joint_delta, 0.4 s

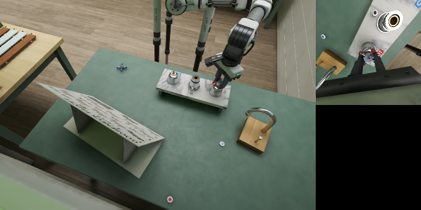R joints -98 98 81 111 79 94 31, 583 301 143, 1 0 -100, -71 -70 -1, 29. Torso joints 588. Base. Camera 1125 220 719, -51 -19 -84, -34 94 0

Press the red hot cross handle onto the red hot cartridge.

R500500500501500500500514 B500500500
